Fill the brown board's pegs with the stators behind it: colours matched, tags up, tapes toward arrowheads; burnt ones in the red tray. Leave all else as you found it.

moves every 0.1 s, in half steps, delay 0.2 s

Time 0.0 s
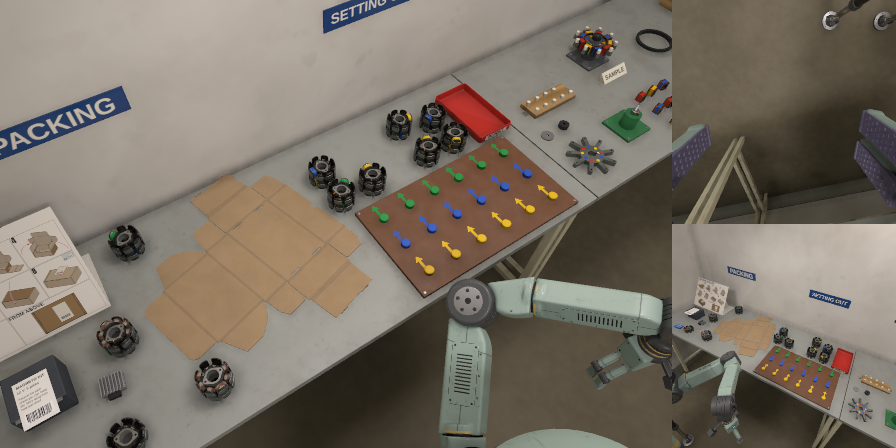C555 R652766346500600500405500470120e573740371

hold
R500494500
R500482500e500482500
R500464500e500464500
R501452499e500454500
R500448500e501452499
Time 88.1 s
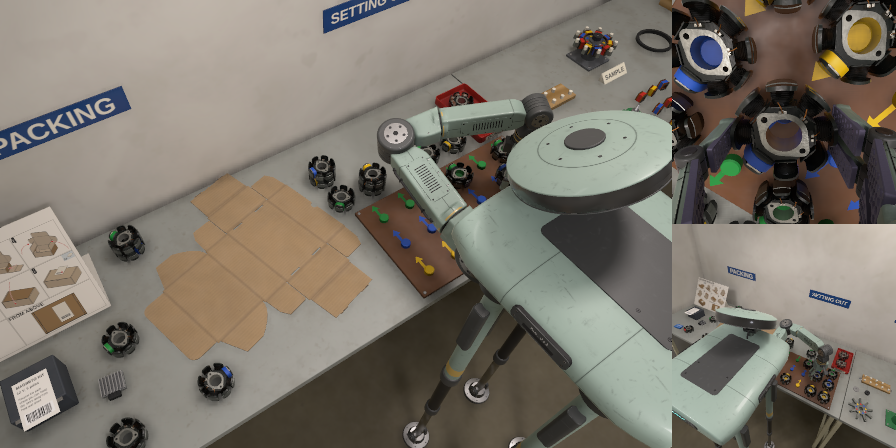C555 R628787498500600500474500403082e539739484

R500524500
R500516500
R500510500
hold
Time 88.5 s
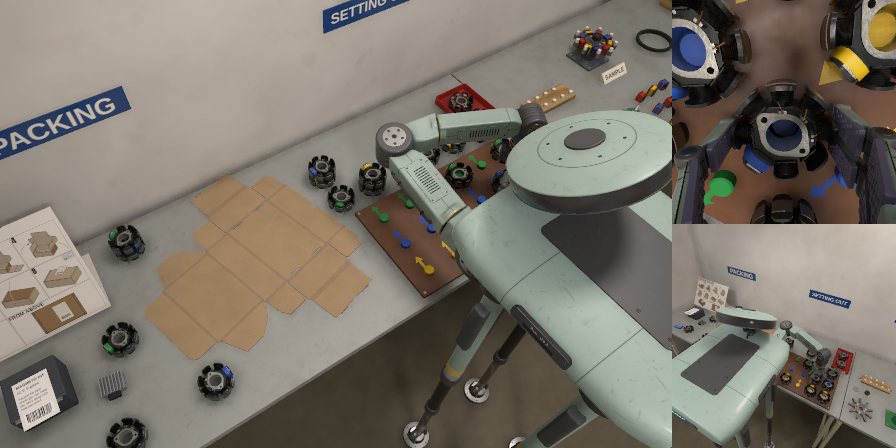C555 R628794498500600500474500403082e539741484

hold
R500500500500500500511
hold
hold
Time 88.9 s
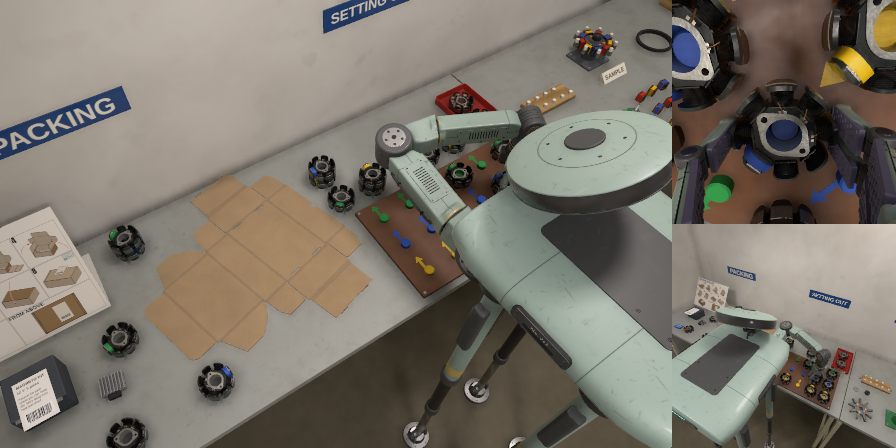C555 R628795498500600500474500403082e539742484

hold
hold
hold
R500490500
R500472500
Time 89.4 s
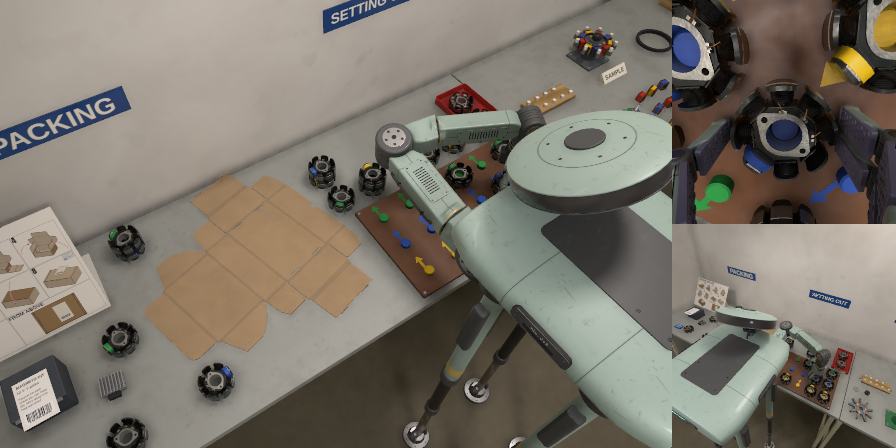C555 R628795498500600500474500403093e539742484

R500460500
R500460500
R496468499500496500500
R489482492500490500500
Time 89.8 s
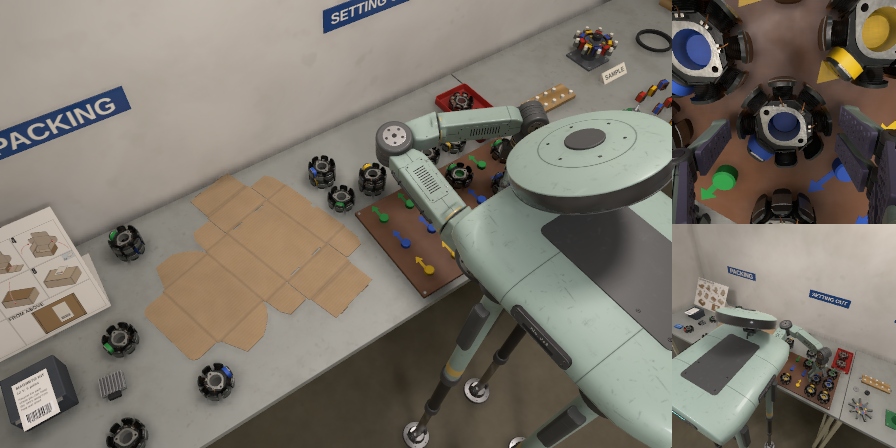C555 R628789498500600500474500403093e539738484

R469494475500476500500
R441498457500456500500e443498456
R420496442500440500500
R407494432499430499500
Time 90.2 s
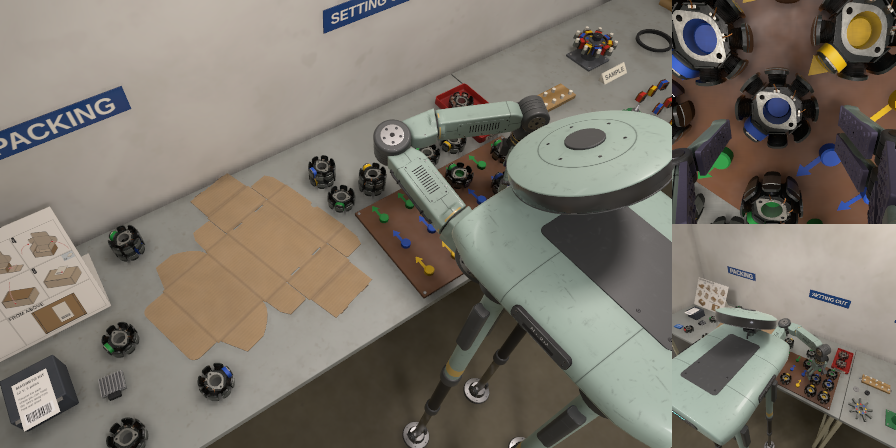C555 R623786494500600501488501401093e532736478

R404494446497424500500
R406496476499424501500
R402496497499424501500
R390494504499424501500
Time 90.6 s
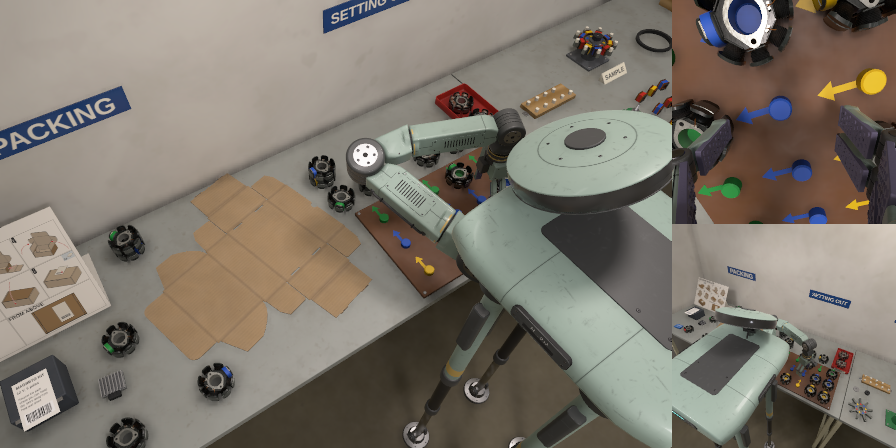C555 R603784482501600501540500408093e514734457

R374494498499422501500
R361496482499424501500e451516347
R351496461499426501500e464526328
R341496440500424500500
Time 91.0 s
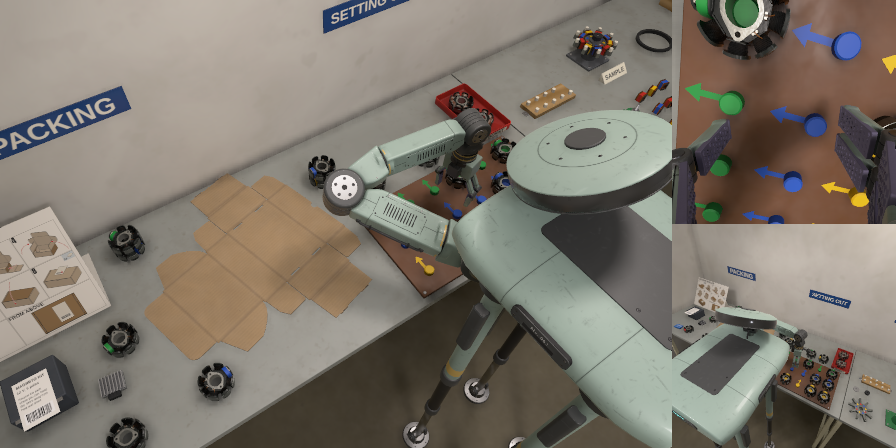C555 R582783482500600500580500440093e505734436

R342496416500424503500
R351498395499426501500
R365498375499424501500
R391498366499424501500
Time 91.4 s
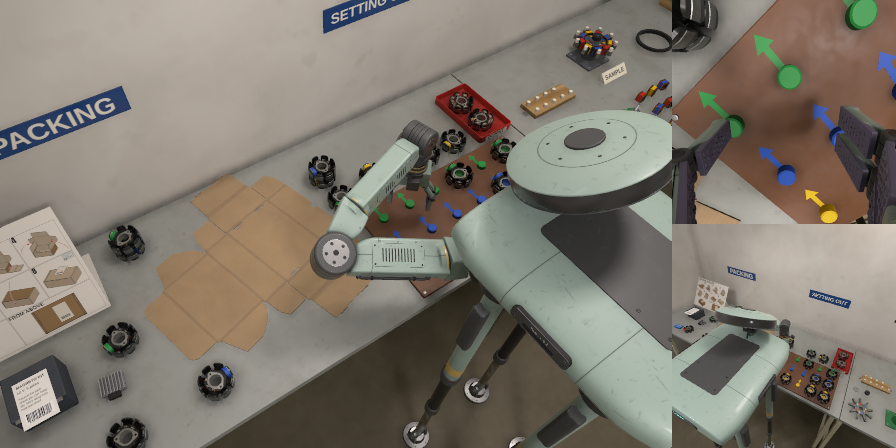C555 R544783467501600500600499500093e503742383

R413498363497422503500e604496336
R434498367497422503500e631444351
R452500397499424501500e630402392
R461500445499426501500e581418451
